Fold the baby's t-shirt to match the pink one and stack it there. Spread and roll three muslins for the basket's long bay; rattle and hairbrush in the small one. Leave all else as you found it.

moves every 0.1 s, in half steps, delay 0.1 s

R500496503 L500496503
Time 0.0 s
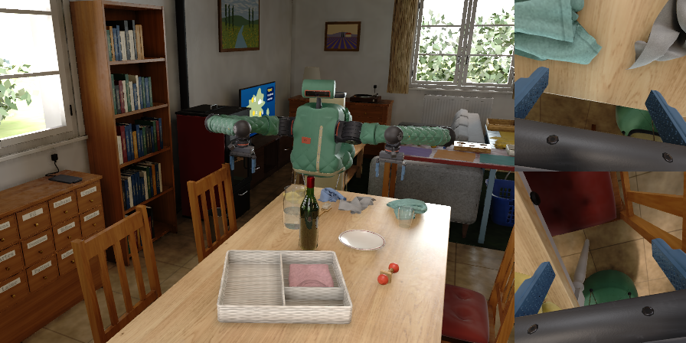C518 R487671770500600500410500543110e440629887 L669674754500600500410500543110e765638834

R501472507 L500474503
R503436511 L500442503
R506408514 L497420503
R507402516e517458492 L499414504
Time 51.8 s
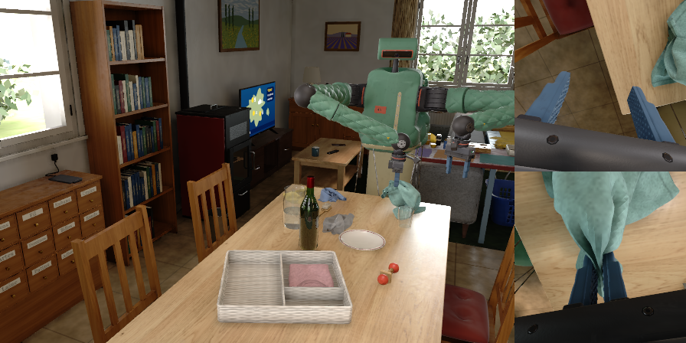C518 R675680741500600500465500406008e564573778 L722651692500600500443500582066e840576734

R480472514
R493490507500500500500
hold
hold
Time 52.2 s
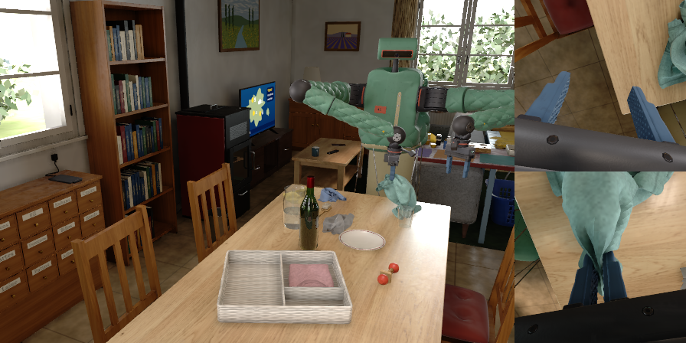C518 R670673745500600500465500406008e560569782 L722651692500600500443500582066e840575734

hold
hold
hold
hold
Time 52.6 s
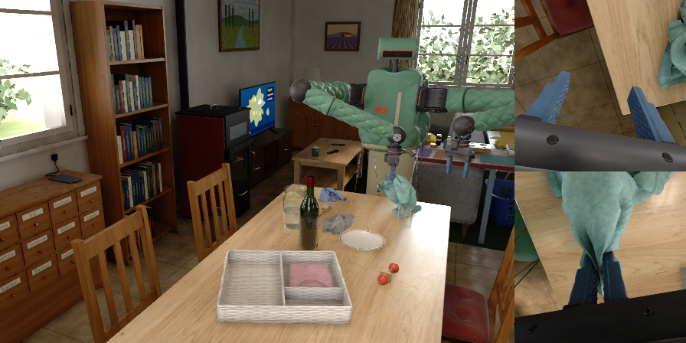C518 R670673745500600500465500406008e560569782 L722651692500600500443500582066e840575734

hold
hold
hold
hold
hold
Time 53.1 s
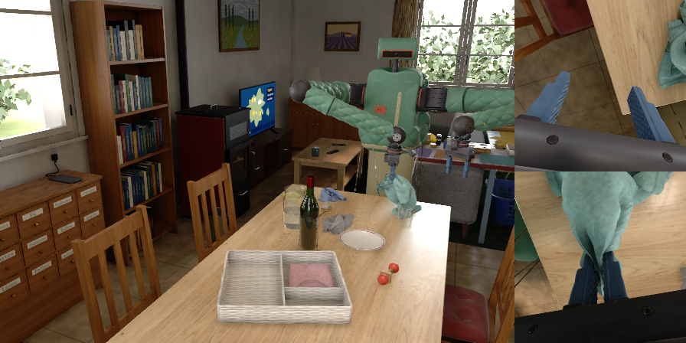C518 R670673745500600500465500406008e560569782 L722651692500600500443500582066e840575734

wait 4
R493480501 L496500510500512506500
R489462500 L494504517503522511500
R487454499 L496506521503526514500
R487454499 L494506523503526514500
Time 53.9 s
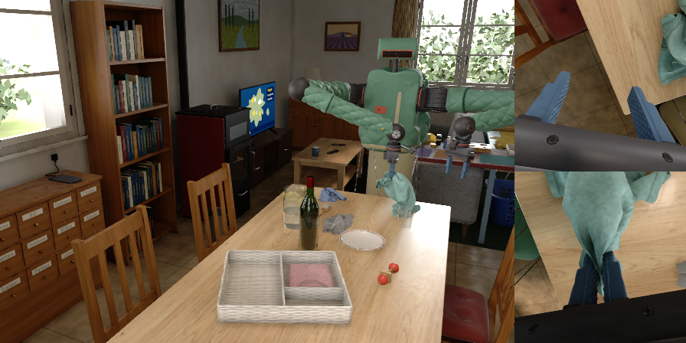C518 R668668744500600500465500406008e558567783 L722652694495600502452496588066e841577736

R487456499 L493506521503526514500
R487456499e492480511 L492504520503526514500
R486456497e496478510 L493506521503526514500
R487456499 L494506523503526514500
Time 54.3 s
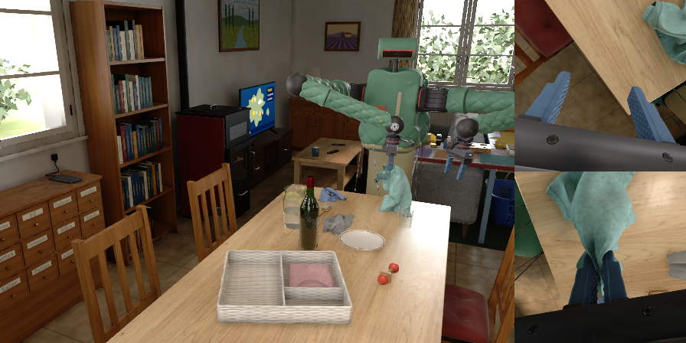C518 R666661743500600500465500406008e556562787 L721653697486599505469491594066e845579739

R487456499 L494506520503526514500
R486456500 L494504520503524514504
R486462503 L493504521500522517500
R484464504 L492504525497524520508
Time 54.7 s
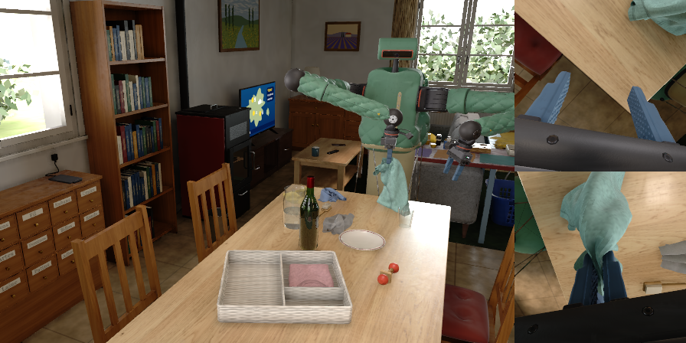C518 R663651742500600500465500406008e553557790 L719655702476597511490486599066e848582741

R486466506 L492502523497524520500
R483466506e494486511 L492502523499522521504
R483468506 L492504523499522521500
R483466506 L490502524497522520504
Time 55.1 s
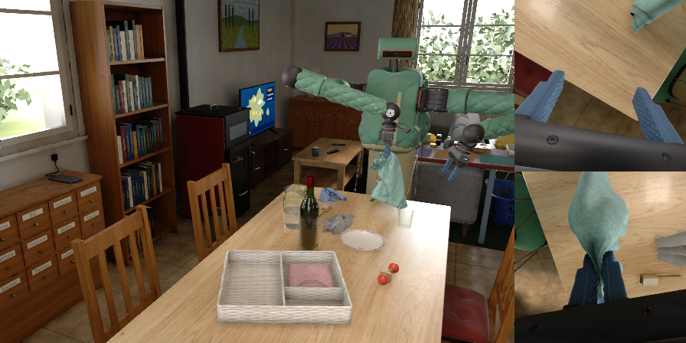C518 R660645743500600500465500406008e550553794 L718657706466593514507488599078e852585746

R483466506 L492502523496522521500
R483466506 L492502523497522523504
R483466506 L493502524499522521500
R483466506 L493502524497522520504e503502503
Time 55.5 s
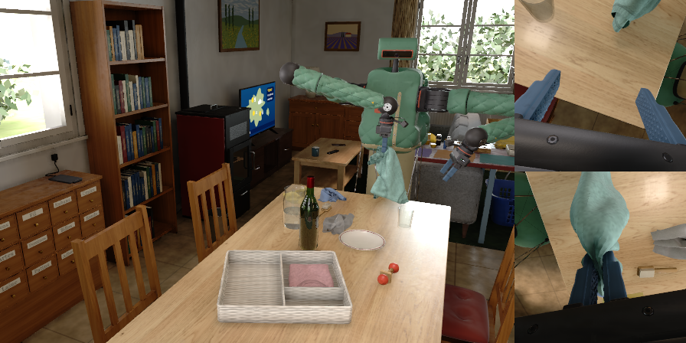C518 R656637744500600500465500406008e548550798 L716658711453586520528493596086e855587750

R484468507 L493502524497522520500
R484468507 L493502524497520520500
R489480506 L494502517499512513500
hold
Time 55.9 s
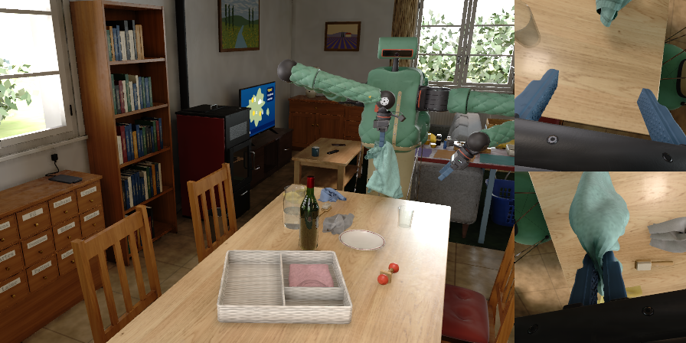C518 R653631744500600500465500406008e545546802 L715659715445579526542500591090e857588752

hold
hold
hold
hold
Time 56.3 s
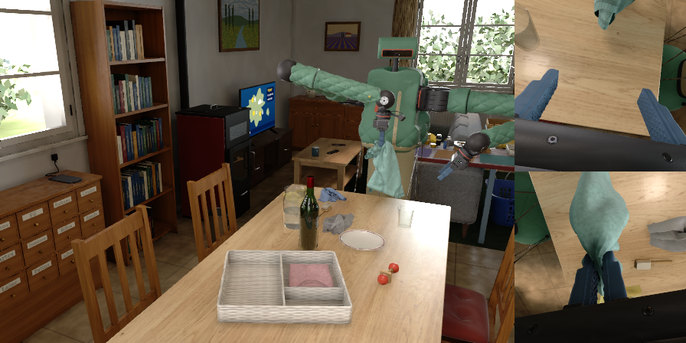C518 R653631744500600500465500406008e545546803 L714659715444579526543500590090e857588752

R501496504
hold
hold
hold
